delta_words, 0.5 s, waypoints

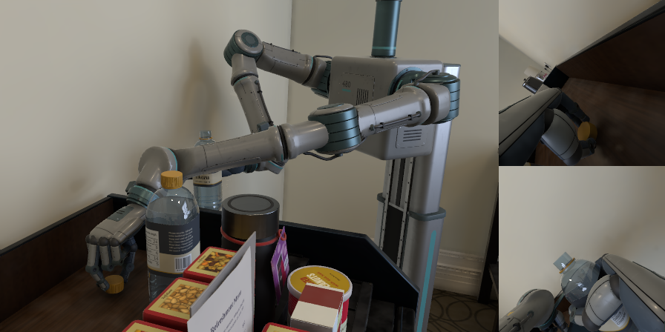R -110 276 940, -40 2 -92, -92 -2 40, 36, tips 13 19 121, 21 82 124, 1 59 123, -13 71 119, -28 93 103. L -238 412 683, 0 97 -23, 66 17 73, 26, tips 15 -18 122, 23 -58 122, 5 -60 124, -9 -29 68, -17 -31 58. Camera 447, 1 28 96, 100 -2 0

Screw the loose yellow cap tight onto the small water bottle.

R left 3 up 1 away 4 tipaway 4 tipleft 3 close 16t501521496i500495501m504480489r501499500l500498501 L right 24 up 99 away 68 tipaway 0 close 14t501477495i499507498m500514494r500500495l500500499
